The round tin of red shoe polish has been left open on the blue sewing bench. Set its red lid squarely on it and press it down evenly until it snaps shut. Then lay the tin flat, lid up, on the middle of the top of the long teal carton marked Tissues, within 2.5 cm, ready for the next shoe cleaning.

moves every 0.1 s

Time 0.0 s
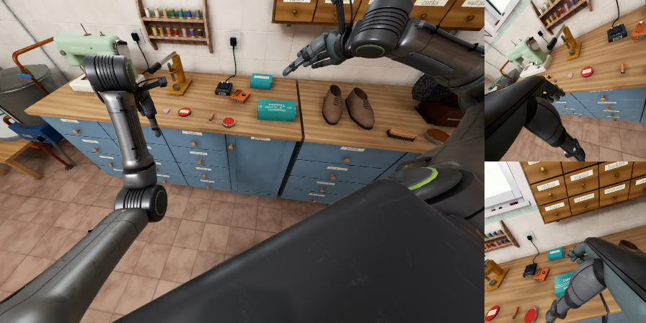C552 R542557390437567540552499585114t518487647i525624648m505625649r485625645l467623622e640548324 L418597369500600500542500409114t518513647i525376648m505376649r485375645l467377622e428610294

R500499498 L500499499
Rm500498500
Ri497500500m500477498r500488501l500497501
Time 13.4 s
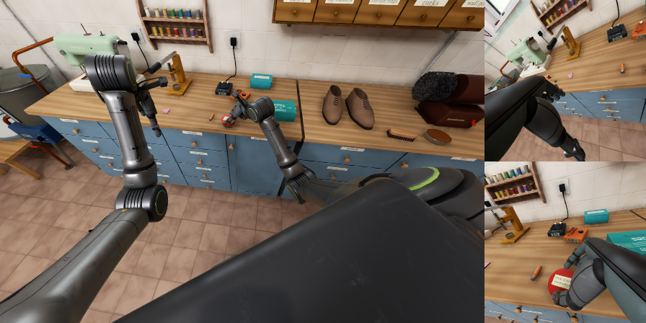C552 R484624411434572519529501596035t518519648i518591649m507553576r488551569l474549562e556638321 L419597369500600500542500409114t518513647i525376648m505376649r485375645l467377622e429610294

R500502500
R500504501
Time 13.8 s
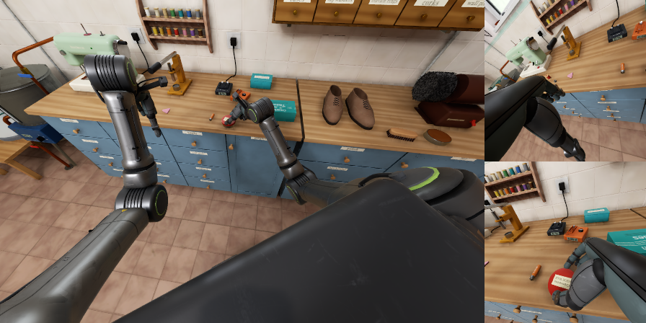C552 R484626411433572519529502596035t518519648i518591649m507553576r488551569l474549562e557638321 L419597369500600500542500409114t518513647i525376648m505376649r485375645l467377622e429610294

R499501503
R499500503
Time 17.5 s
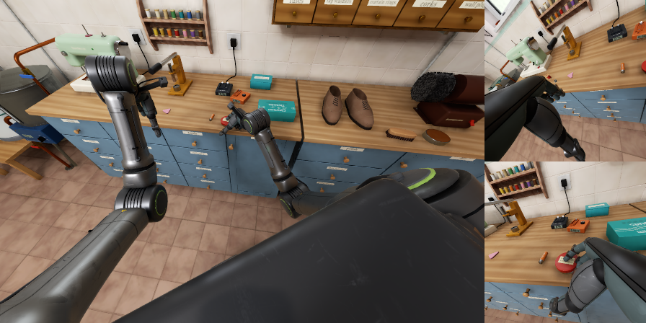C552 R479629406433572517527502596059t518504648i526611650m507551588r488548578l475547571e550645319 L418598375500600500544500410114t518513647i525376648m505376649r485375645l467377622e430610300

R500511500i487494500
R500502500i487493499
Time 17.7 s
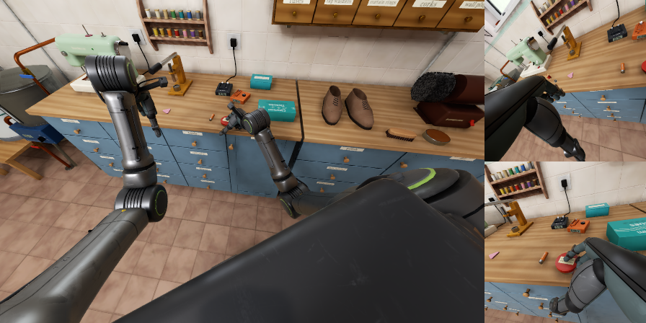C552 R479629407433572517527502596059t518504648i525611650m507551588r488548578l475547571e550645319 L418598375500600500544500410114t518513647i525376648m505376649r485375645l467377622e430610300

R500494500i486492499
R501488500i488491499
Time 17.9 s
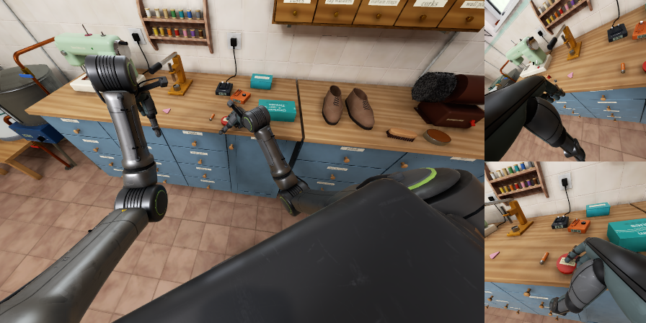C551 R481625405433572515527504596058t518504648i519609649m507551588r488548578l475547571e552641320 L420596374500600500544500410114t518513647i525376648m505376649r485375645l467377622e432608299

R502486501494501500500i490492499
R502486505497501500500
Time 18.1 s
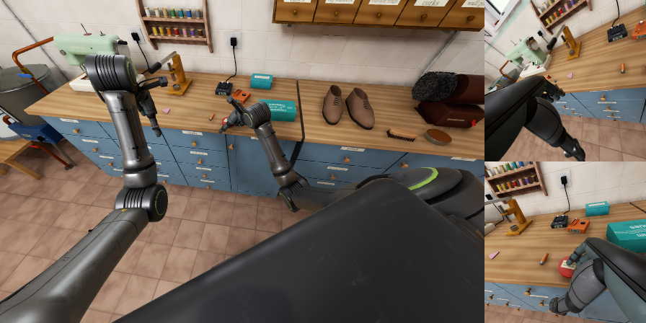C552 R480625400433573514529507595055t518504648i514603649m507551588r488548578l475547571e550641316 L419597369500600500542500409114t518513647i525376648m505376649r485375645l467377622e429610294

R503488516502500500500i499501500
R505494527506500500500i502504500
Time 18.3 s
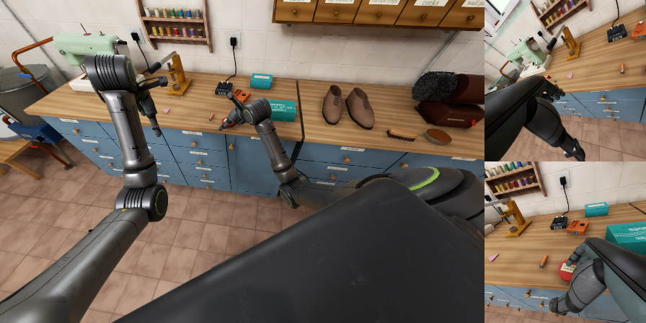C552 R481623401433573515529507595055t518504648i515603649m507551588r488548578l475547571e550640319 L419597369500600500542500409114t518513647i525376648m505376649r485375645l467377622e429610294

R507501531507500500500i503505500
R506506528507500501500
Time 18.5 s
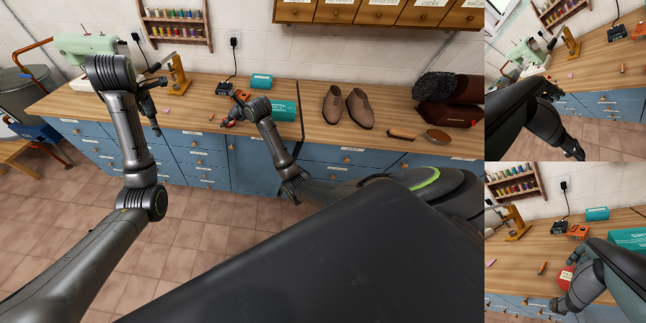C552 R482623407433572518529503596056t518504648i516606649m507551588r488548578l475547571e553638321 L419597369500600500542500409114t518513647i525376648m505376649r485375645l467377622e429610294

R504512518
R502517508
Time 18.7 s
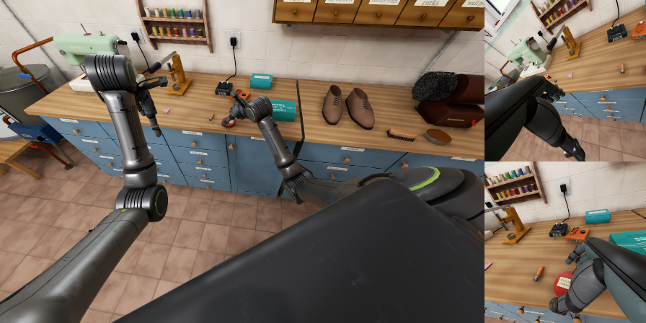C552 R483625412433572520529501596057t518504648i517607649m507551588r488548578l475547571e555638321 L419597369500600500542500409114t518513647i525376648m505376649r485375645l467377622e429610293

R501517501502501500500
R500513499
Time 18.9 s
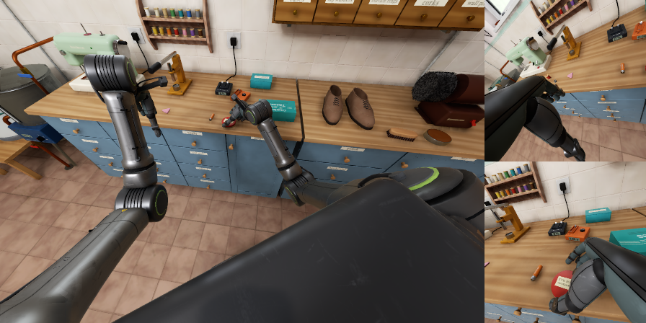C552 R483628412433571520529500596057t518504648i517607649m507551588r488548578l475547571e555639319 L419597369500600500542500409114t518513647i525376648m505376649r485375645l467377622e429610294

hold
R499503499500500500500
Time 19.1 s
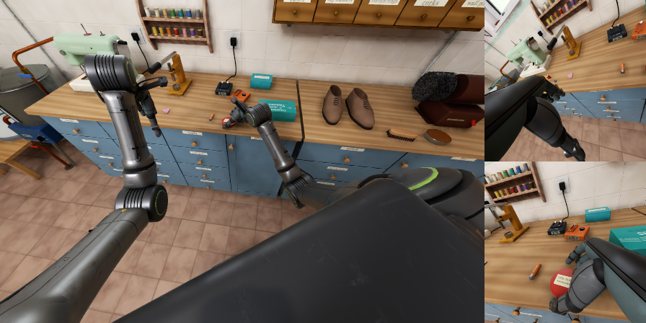C552 R483630412433571521529499596057t518504648i517607649m507551588r488548578l475547571e555640318 L419597369500600500542500409114t518513647i525376648m505376649r485375645l467377622e429610294

hold
hold
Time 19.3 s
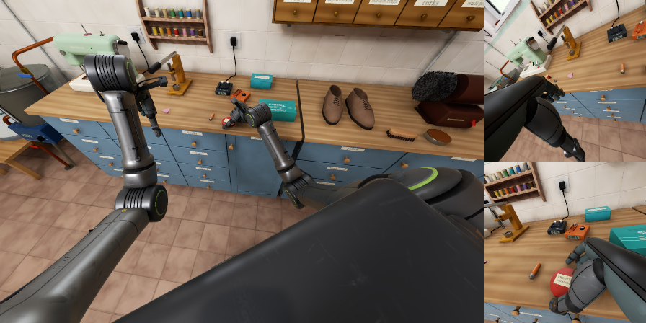C552 R483630412433571521529499596057t518504648i517607649m507551588r488548578l475547571e555640318 L419597369500600500542500409114t518513647i525376648m505376649r485375645l467377622e429610294

hold
R503498495
R505498493
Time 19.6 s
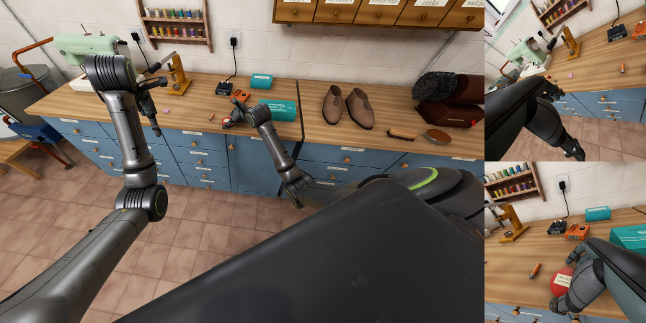C552 R483630412433571521529499596057t518504648i517607649m507551588r488548578l475547571e555640318 L419597369500600500542500409114t518513647i525376648m505376649r485375645l467377622e429610294

R505499493
hold
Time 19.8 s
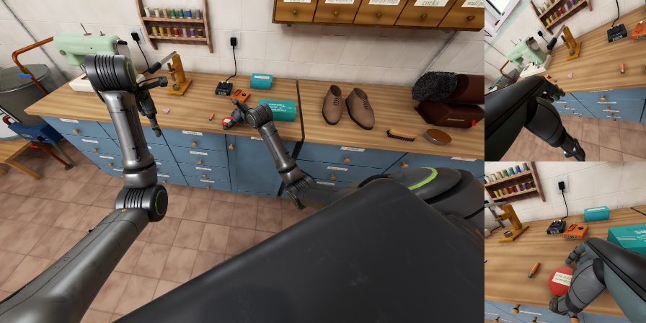C552 R484630411433571521529499596057t518504648i518607649m507551588r488548578l475547571e556641317 L419597369500600500542500409114t518513647i525376648m505376649r485375645l467377622e429610294

hold
hold
R500500499t499502500i500499500
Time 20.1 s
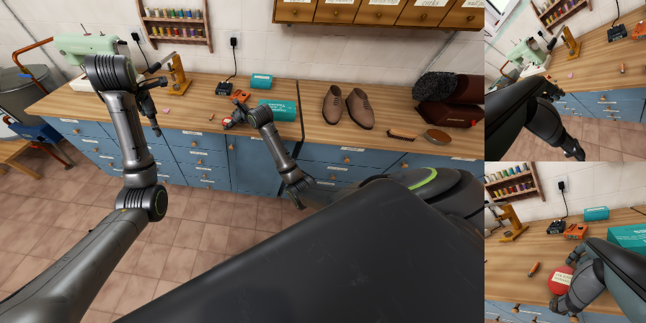C552 R484630411433571521529499596057t518504648i518607649m507551588r488548578l475547571e556641317 L419597369500600500542500409114t518513647i525376648m505376649r485375645l467377622e429610294

R500502499t499505500i500495500
Rt499508500i500492500
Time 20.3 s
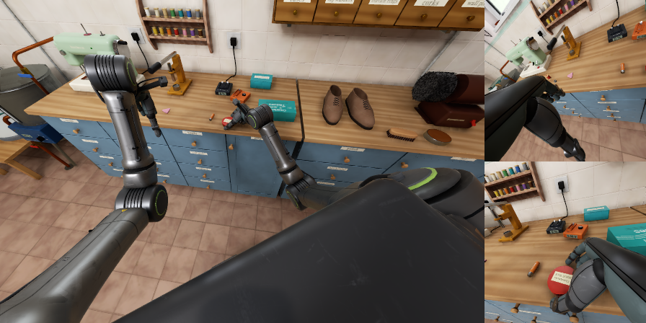C552 R484631411433571521529499596053t518507648i518604649m507551588r488548578l475547571e556641317 L419597369500600500542500409114t518513647i525376648m505376649r485375645l467377622e429610294

Rt500510500i500490500
Rt500511500i500489500
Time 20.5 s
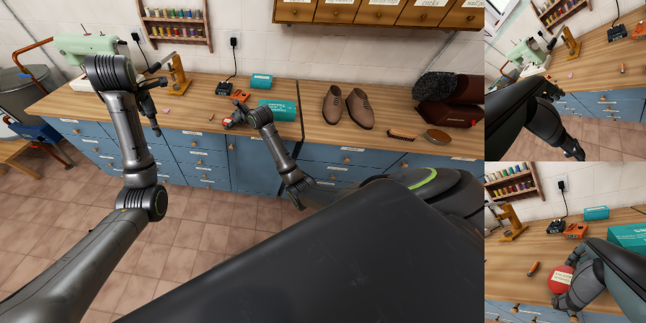C552 R484631411433571521529499596044t518513648i518599649m507551588r488548578l475547571e556641316 L419597369500600500542500409114t518513647i525376648m505376649r485375645l467377622e429610294

Rt500510500i500489500
Rt501500500i501498500
Rt501505500i501494500m500500498r500500498l500500498
Rt501510499i502489499m500500496r500500496l501500497
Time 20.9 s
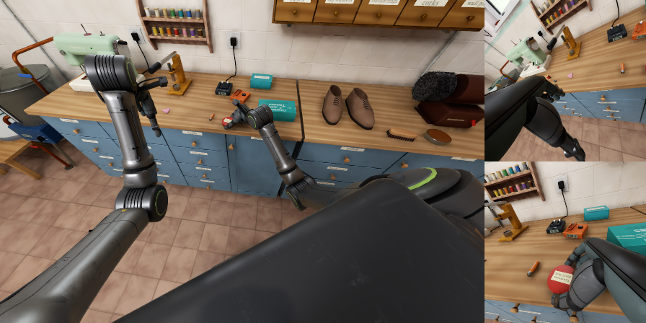C552 R484631411433571521529499596044t518512648i518597649m507551588r488548578l475547570e556641316 L419597369500600500542500409114t518513647i525376648m505376649r485375645l467377622e429610294

Rt500512499i501489499
Rt500513499i501487499m500500496r500500497l501501497
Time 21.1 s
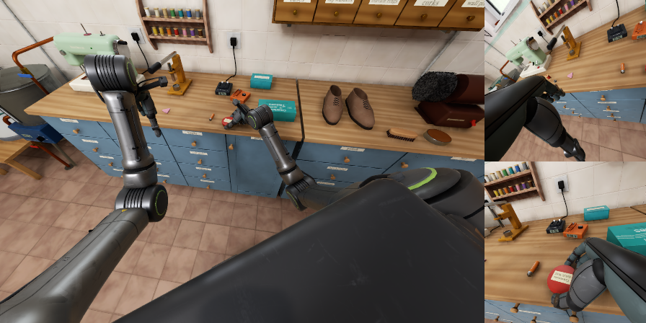C552 R484631411433571521529499596042t518513648i518596649m507551584r488548575l475547568e556641316 L419597369500600500542500409114t518513647i525376648m505376649r485375645l467377622e429610294

R500497498t500513499m500500496r500500497l501501497
R500492498m500500496r500500497
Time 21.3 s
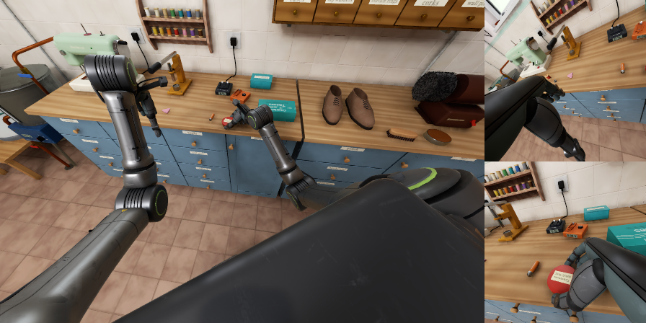C552 R484631411433571521529499596042t518514648i518596649m507552582r488548574l475548566e556641316 L419597369500600500542500409114t518513647i525376648m505376649r485375645l467377622e429610294

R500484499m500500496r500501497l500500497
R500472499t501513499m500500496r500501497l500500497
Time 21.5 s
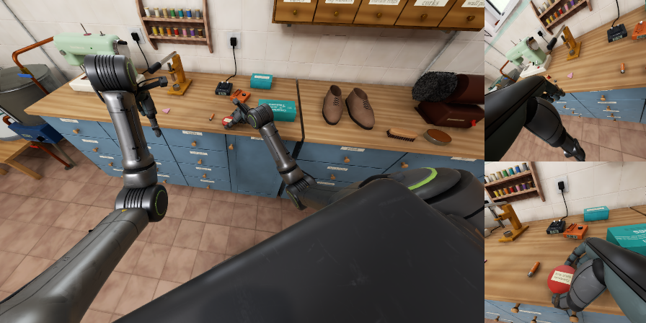C552 R484629411433571521529499596042t517514648i518596649m507552580r488548572l475548565e556641317 L419597369500600500542500409114t518513647i525376648m505376649r485375645l467377622e429610294

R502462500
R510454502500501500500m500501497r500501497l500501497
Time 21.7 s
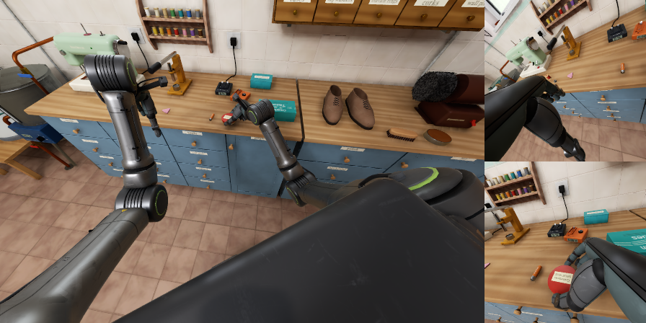C552 R485624411433571521529499596042t517514648i518596649m507552577r488549570l475548563e557639321 L419597369500600500542500409114t518513647i525376648m505376649r485375645l467377622e429610294

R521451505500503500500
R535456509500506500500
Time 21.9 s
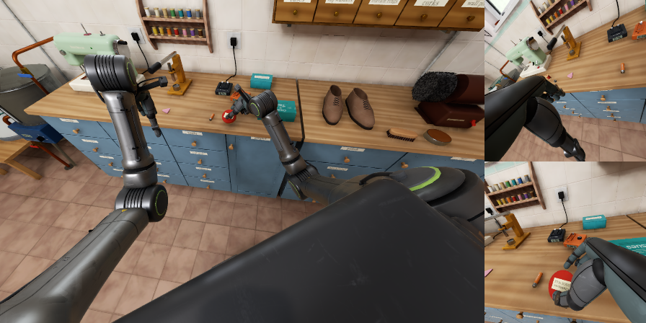C552 R488615412433571522531499595029t518523648i519587649m507552576r488549568l474549561e560634326 L419597369500600500542500409114t518513647i525376648m505376649r485375645l467377622e429610294

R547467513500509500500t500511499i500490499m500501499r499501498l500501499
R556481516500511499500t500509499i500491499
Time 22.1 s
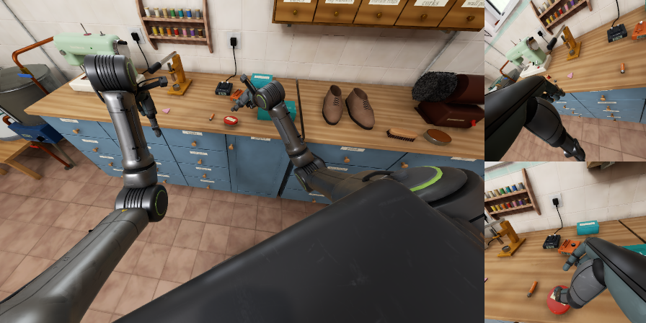C552 R495609414434571525535499594022t518527647i519583648m507553575r488550568l474549561e567630331 L419597369500600500542500409114t518513647i525376648m505376649r485375645l467377622e429610294

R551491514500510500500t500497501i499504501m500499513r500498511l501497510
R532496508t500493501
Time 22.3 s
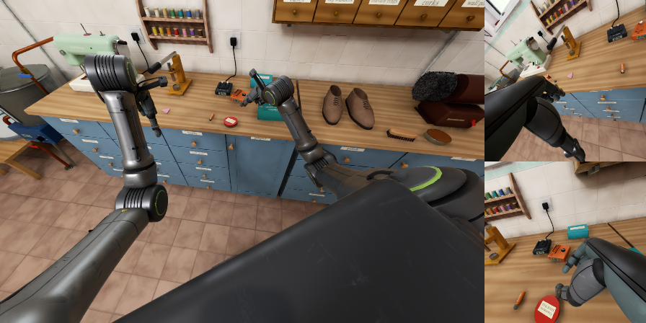C552 R505607417436571529541499591015t518532647i519578648m507552577r488549569l474548562e576626332 L419597369500600500542500409114t518513647i525376648m505376649r485375645l467377622e429610293

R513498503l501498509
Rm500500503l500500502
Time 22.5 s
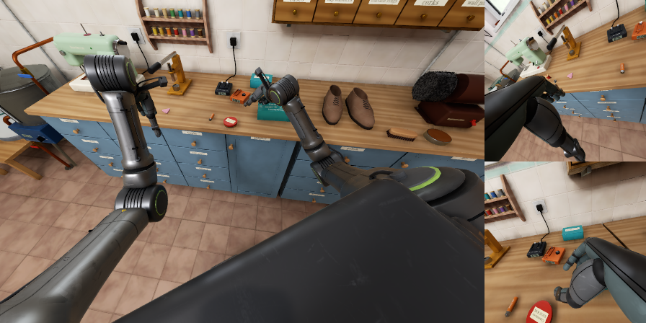C552 R508607418437571531543500590026t518525648i518587649m507551588r488547578l475546570e579625332 L419597369500600500542500409114t518513647i525376648m505376649r485375645l467377622e429610293

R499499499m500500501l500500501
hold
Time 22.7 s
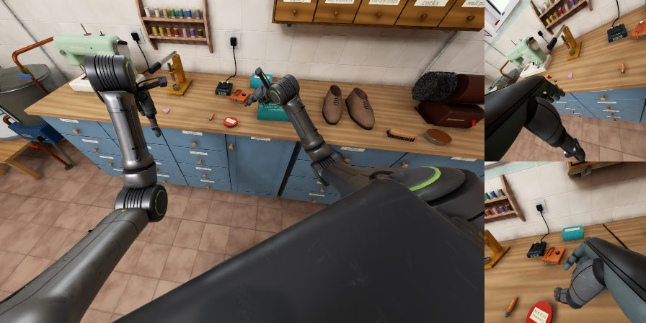C552 R508607418437571531543500590026t518525648i518587649m507551588r488548578l475546571e579625332 L419597369500600500542500409114t518513647i525376648m505376649r485375645l467377622e429610293

hold
R494500497t500496500i500504500
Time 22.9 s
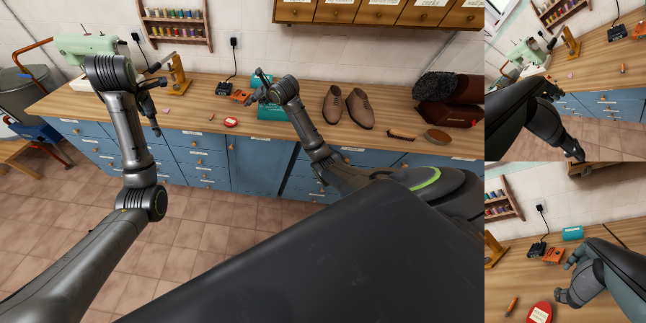C552 R508607418437571531543499590026t518524648i518587649m507551588r488548579l475546571e579625332 L419597369500600500542500409114t518513647i525376648m505376649r485375645l467377622e429610293

R486502494t500493500i500507500
R476505491t500490500i500510500
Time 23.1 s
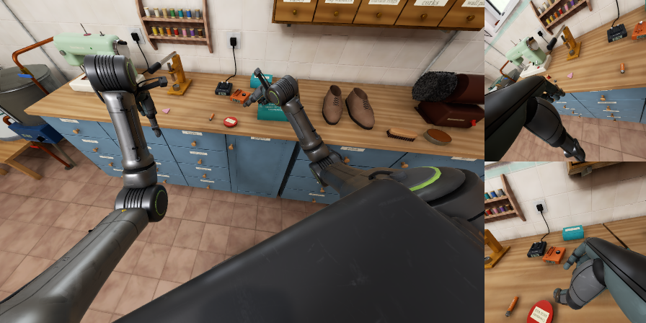C552 R507607417437571531543500590031t518521648i518590649m507551588r488548579l475546571e577626332 L419597369500600500542500409114t518513647i525376648m505376649r485375645l467377622e429610294

R469507489t500489500i500511500
R466511488t500488500i500511500
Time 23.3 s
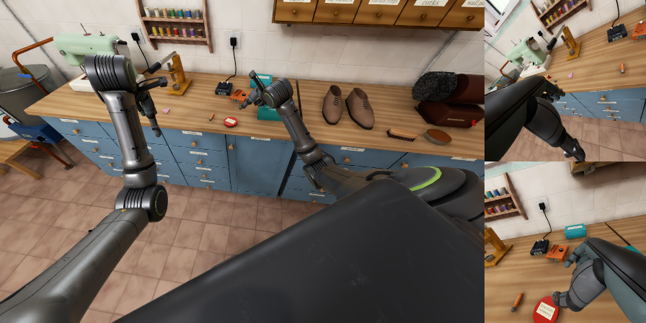C552 R502609416437571531543500590041t518515648i518597650m507551588r488548579l475546571e571629331 L419597369500600500542500409114t518513647i525376648m505376649r485375645l467377622e429610293

R467515488501499499500t500489500i500510500
R470521489
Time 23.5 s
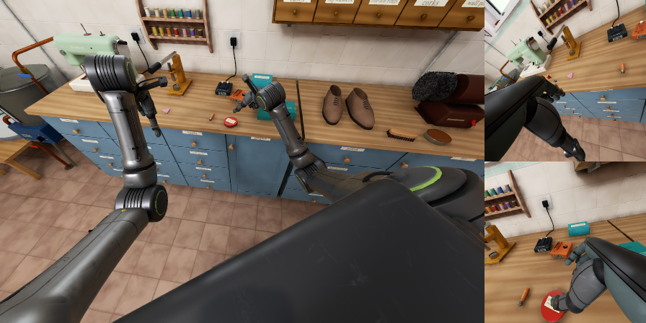C552 R496611414437571531543499590052t518508648i518604650m507551588r488548579l475546571e563632328 L419597369500600500542500409114t518513647i525376648m505376649r485375645l467377622e429610294

R474525490
R479529491
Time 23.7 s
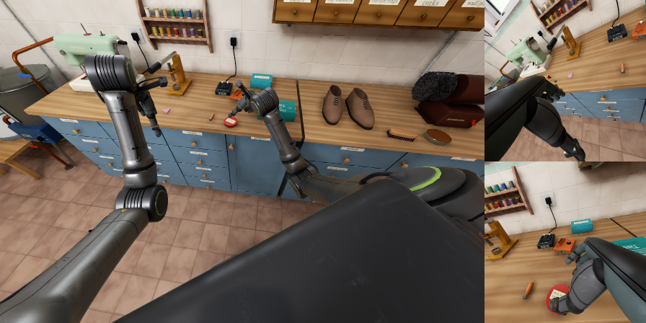C552 R491616413437572531542499591056t518504648i518607650m507551588r488548579l475546571e557636324 L419597369500600500542500409114t518513647i525376648m505376649r485375645l467377622e429610294

R484531493
R489532495
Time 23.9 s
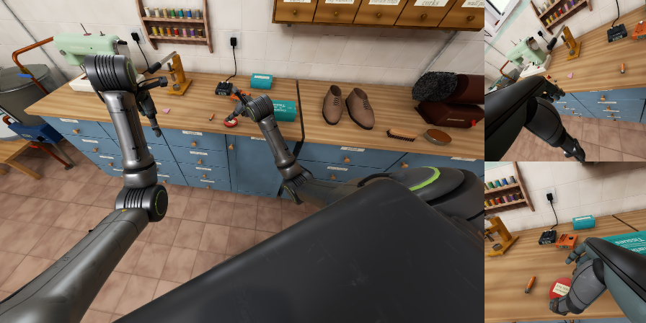C552 R488621412437571531542498591057t518504648i518607650m507551588r488548579l475546571e553639320 L419597369500600500542500409114t518513647i525376648m505376649r485375645l467377622e429610294

R493529496
R496523497
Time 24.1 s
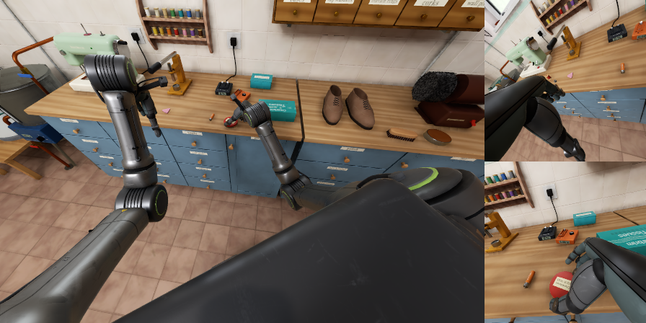C552 R487626411437571531542499591057t518504648i518607650m507551588r488548579l475546571e551641316 L419597369500600500542500409114t518513647i525376648m505376649r485375645l467377622e429610294

R498517498
R499510499
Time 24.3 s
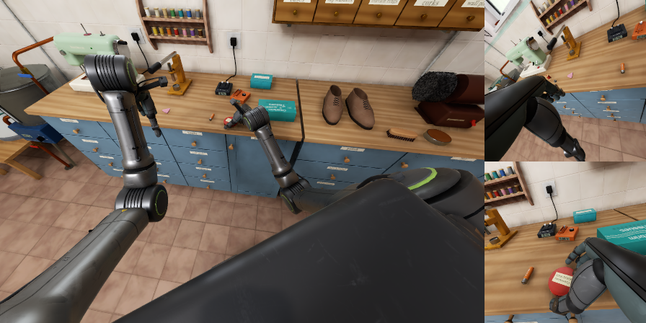C552 R486630411437571531542498591057t518504648i518607650m507551588r488548579l475546571e551643314 L419597369500600500542500409114t518513647i525376648m505376649r485375645l467377622e429610294

hold
R500501499
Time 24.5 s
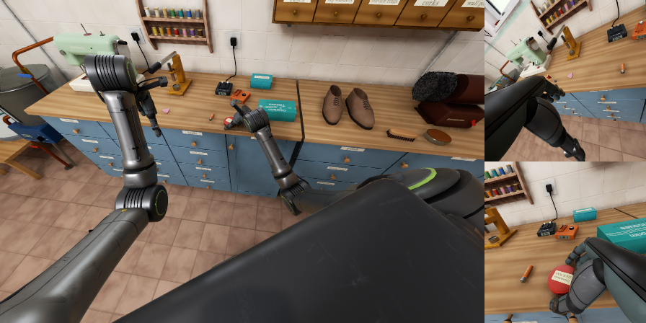C552 R486631411437571531542498591057t518504648i518607650m507551588r488548579l475546571e551643313 L419597369500600500542500409114t518513647i525376648m505376649r485375645l467377622e429610294

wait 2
Rt500503500i500501500
Rt500506500i500497500
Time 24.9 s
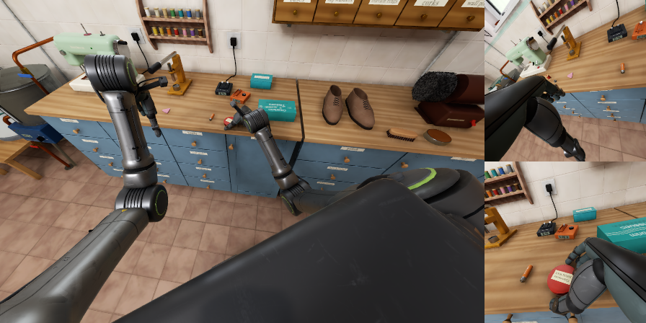C552 R486632411437571531542498591056t518505648i518607650m507551588r488548579l475546571e551643313 L419597369500600500542500409114t518513647i525376648m505376649r485375645l467377622e429610294

Rt500509500i500494500
Rt500511500i500490500
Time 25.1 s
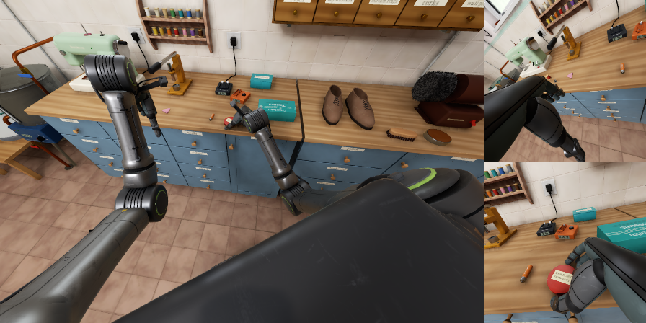C552 R486632411437571531542499591050t518509648i518604650m507551588r488548579l475546571e551643313 L419597369500600500542500409114t518513647i525376648m505376649r485375645l467377622e429610294

Rt500511500i500490500
Rt500511500i500489500
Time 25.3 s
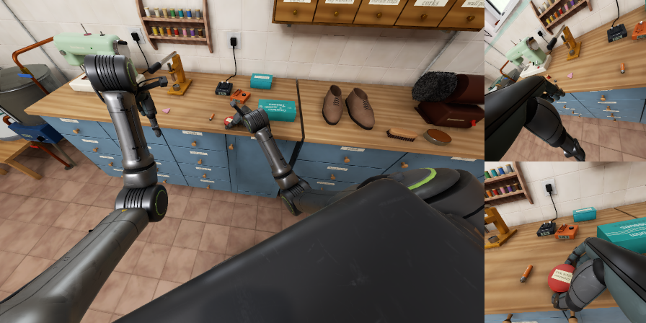C552 R486632411437571531542499591043t518514648i518600650m507551588r488548579l475546571e551643313 L419597369500600500542500409114t518513647i525376648m505376649r485375645l467377622e429610294

Rt500502500i500498500
Rt501506500i501493500m500500497r500501497l500501498
Rt501512499i501488499m500500496r500500496l501500497
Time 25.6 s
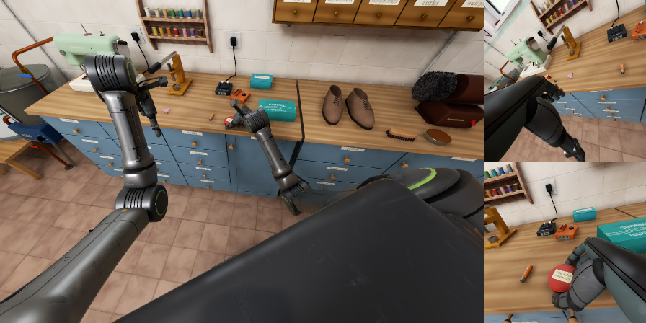C552 R486632411437571531542499591043t518514648i518599650m507551587r488548577l475546570e551643313 L419597369500600500542500409114t518513647i525376648m505376649r485375645l467377622e429610294

Ri501487499l501501497
Rt500514499i501486499m500500496r500500497l501501497
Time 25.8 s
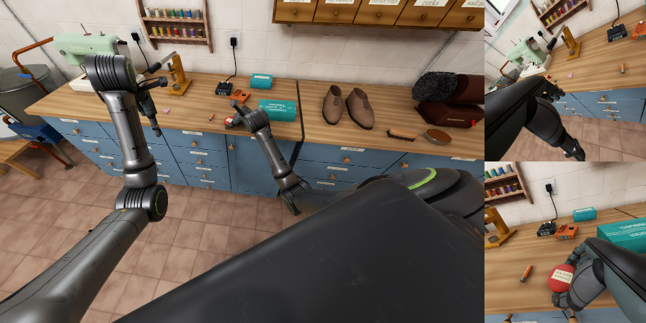C552 R486632411437571531542499591042t518515648i518598649m507551585r488548575l475547568e551643313 L419597369500600500542500409114t518513647i525376648m505376649r485375645l467377622e429610294

Rt500515499m500500496r500500497l501501497
Rm500500496r500500497
